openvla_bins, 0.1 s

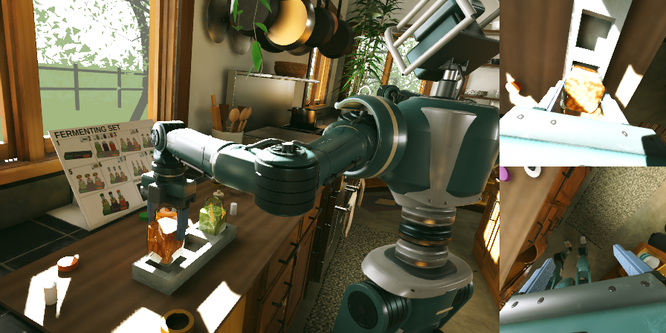R 467 -58 1166, -11 95 28, 90 -3 44, 110. L -183 138 693, -11 95 28, 90 21 -38, 66. Base. Camera 476, 11 -95 -28

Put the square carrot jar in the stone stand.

128 128 128 128 128 128 255 128 128 128 128 128 127 128 128 128 128
